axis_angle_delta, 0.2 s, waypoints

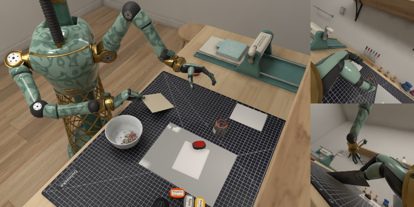R 284 305 821, 4 91 -42, 14 41 90, 0, tips 13 35 105, 15 45 106, 5 38 53. L 358 536 924, 95 10 -28, 11 -99 -1, 75, tips 12 4 104, 17 -83 105, 3 -83 105. Camera 994 231 1549, -67 12 -73, 20 98 -1

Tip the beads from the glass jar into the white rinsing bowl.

right position: 0.0 0.0 0.0; rotation: -0.94 0.07 -0.33 0.1; gripper: 0.0; thumb: 0.1 0.9 -0.3; index: 0.1 -1.0 -0.3; middle: 0.0 0.0 0.0
left position: -1.8 -1.4 3.1; rotation: -0.11 -0.01 -0.99 0.2; gripper: 7.5; thumb: 0.0 0.0 0.0; index: 0.0 0.0 0.0; middle: 0.0 0.0 0.1
